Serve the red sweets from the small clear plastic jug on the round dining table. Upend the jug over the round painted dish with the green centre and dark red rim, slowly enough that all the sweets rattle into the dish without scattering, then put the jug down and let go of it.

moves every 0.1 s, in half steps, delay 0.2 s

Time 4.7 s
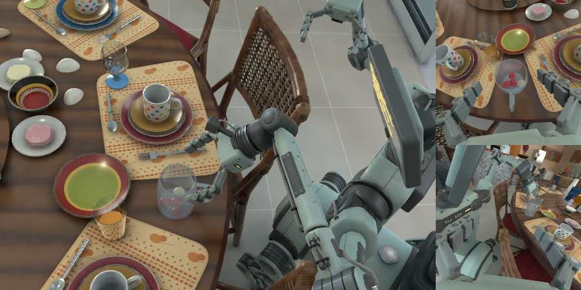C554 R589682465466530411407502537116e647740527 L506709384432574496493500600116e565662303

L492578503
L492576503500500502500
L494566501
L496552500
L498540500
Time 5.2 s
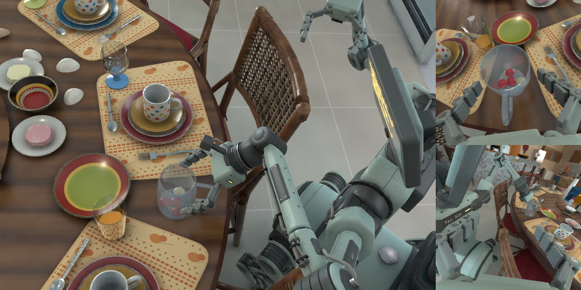C554 R589682465465530411407502537116e647740527 L504727384431572495493500600116e559664305

L500522500
L500508500
hold
L500500500500500500464
hold
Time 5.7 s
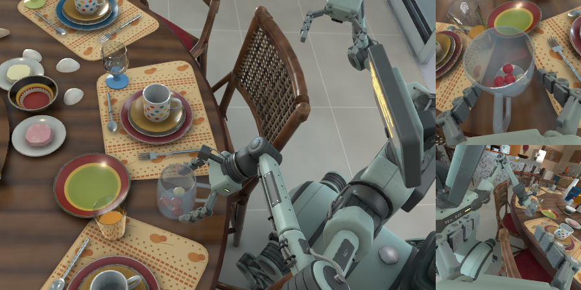C554 R589682465465530411407502537116e648740527 L504734384431572495493500600116e555666306

hold
hold
hold
hold
hold
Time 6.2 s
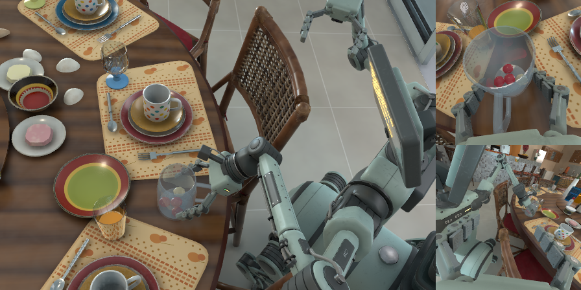C554 R589682465466530411407502537116e647740527 L504734384431572495493500600090e555666306

L500490500
L500476500
L498460500
L500452500
L500458500
